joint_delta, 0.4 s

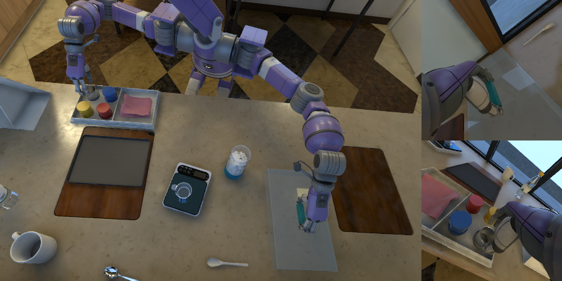R joints 130 104 -76 117 99 -68 0, 420 -413 921, 0 3 -100, 96 26 1, 53, tips 15 13 125, 24 80 126, 6 81 125, -10 41 58. L joints 135 58 -86 51 82 -64 8, 661 525 917, 0 0 -100, -97 -26 0, 68, tips 15 -4 124, 24 -88 126, 7 -87 125, -10 -41 66. Torso joints 262. Base. Camera 944 216 1697, -50 -7 -86, -29 95 9

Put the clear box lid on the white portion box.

R552535528400534397402509t500495500i500505500m500505500r500498507 L528520508535490461508481t501485500i499508500m499508499r500500495 T501
